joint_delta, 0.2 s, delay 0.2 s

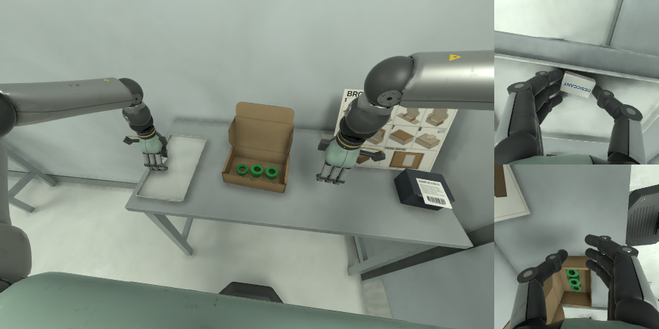R joints 119 39 -118 118 -70 7 -7, 503 -194 156, 14 -2 -99, -98 12 -14, 27, tips 0 -23 145, 23 22 146, 0 21 146, -23 21 147. L joints 100 48 -124 77 -66 12 -56, 582 413 22, 0 1 -100, 100 7 0, 49, tips 0 34 145, 23 -30 146, 0 -33 147, -23 -30 146. Torso joints 698. Base. Camera 130 10 618, 62 7 -78, 12 -99 0

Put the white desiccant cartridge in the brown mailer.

R500500500500500500500501t500500500i500500500m500500500r500500500 L499500500500501499501482t500480495i500509498m500513497r500509498 B500500500
